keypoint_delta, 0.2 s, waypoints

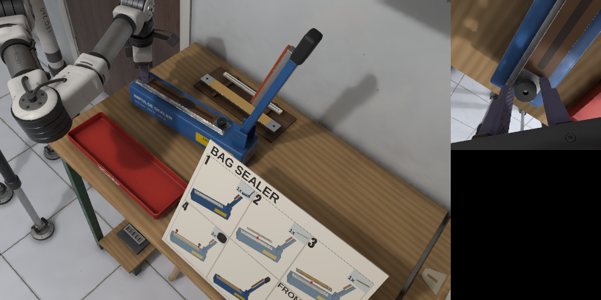R -155 814 847, 0 100 0, 17 0 -99, 34. Base. Camera 1725, 7 81 59, 100 -9 0

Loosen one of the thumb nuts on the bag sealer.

R501500500527500497469500503 B500500500
